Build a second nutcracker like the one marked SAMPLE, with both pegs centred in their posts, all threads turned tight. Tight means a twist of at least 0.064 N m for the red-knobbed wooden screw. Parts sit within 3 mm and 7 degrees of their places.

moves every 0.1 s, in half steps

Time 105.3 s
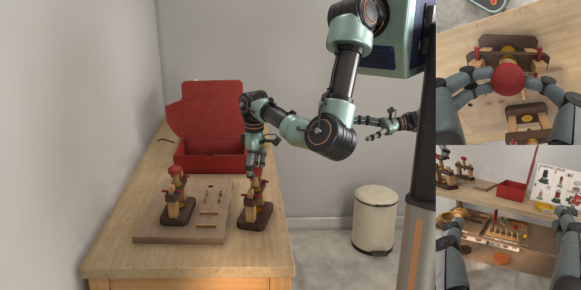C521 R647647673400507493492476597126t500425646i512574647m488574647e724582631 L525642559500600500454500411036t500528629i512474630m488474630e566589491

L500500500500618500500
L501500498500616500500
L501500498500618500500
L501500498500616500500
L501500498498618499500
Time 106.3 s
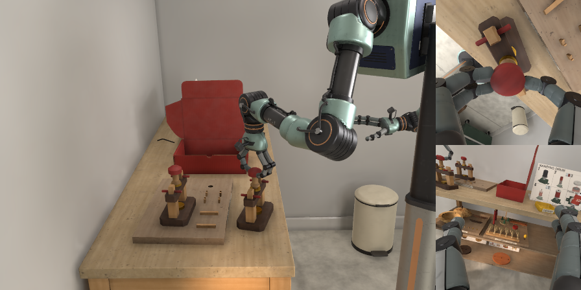C521 R647647674400507493492476597126t500425646i512574647m488574647e724582631 L525642559500600500435500576036t500528629i512474630m488474630e567589491

hold
hold
Lt500492497m500507498
L501498498500498500500t500496499i500503499m500503499
L501498498500494500500t500501500i500499500m500499500
L501498498500486500500t500502500i500498500m500498500
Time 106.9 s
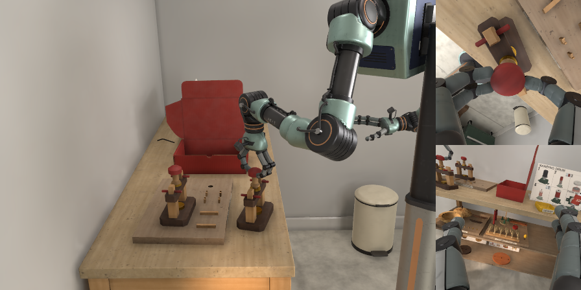C521 R647647673400507493492476597126t500425646i512574647m488574647e724582631 L525642559500600500435500576038t500528629i512473630m488474630e567589491

L501498498500448500500t500503500i500497500m500497500
L501498498502408501500t500504500i500496500m500496500
L501500498502388501500i500497500
L499500497500382500500t500502500
L498498499500384500500
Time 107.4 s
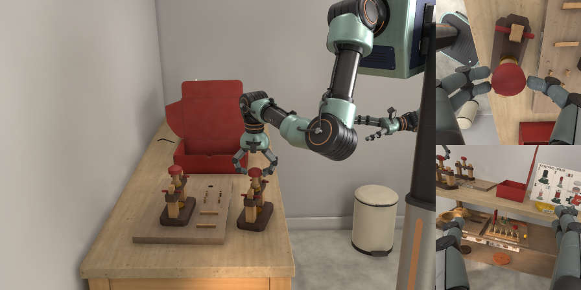C521 R647647673400507493492476597126t500425646i512574647m488574647e724582631 L525642558500600500400500508046t500533629i512469631m488470630e566589491

L500498500500384500500m500499500
L500500500500382500500
L501500498500382500500
L501498498500382500500
L501498498500382500500
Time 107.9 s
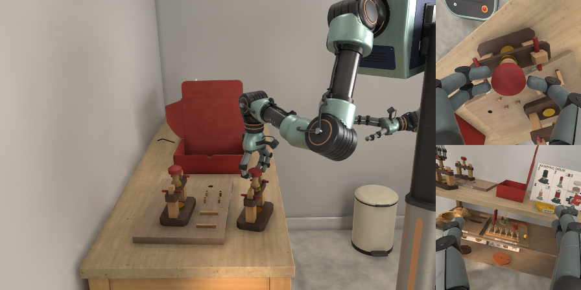C521 R647647673400507493492476597126t500425646i512574647m488574647e724582631 L525642559500600500444500417047t500533629i512469631m488469630e567589491

L501498498502382501500
L501500498502384501500
L501500498500382500500
L501500498500384500500
L501498498500384500500
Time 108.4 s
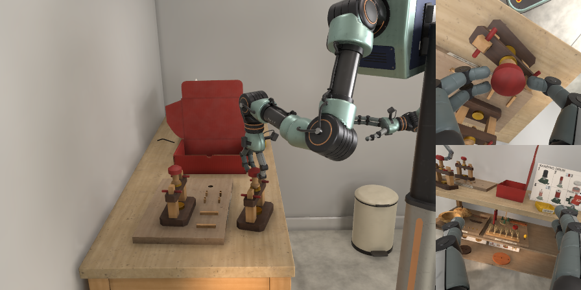C521 R647647673400507493492476597126t500425646i512574647m488574647e724582631 L525642558500600500546500411047t500533629i512469631m488469630e567589491

L501498498500384500500
L500498500500384500500
L500500500502380501500
L502500501502382501500
L503498499500382500500
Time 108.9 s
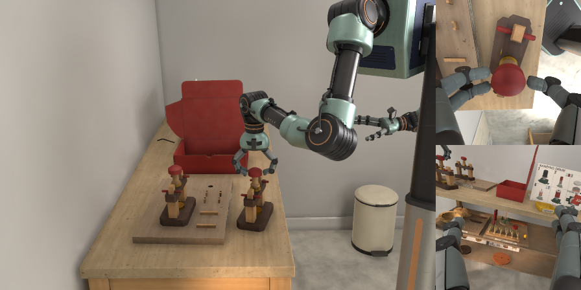C521 R647647673400507493492476597126t500425646i512574647m488574647e724582631 L525642559500600500600500497047t500533629i512469631m488469630e567589491

L501498498500382500500
L500498500500382500500
L500500500500382500500
L500500500500384500500
L501500498500382500500
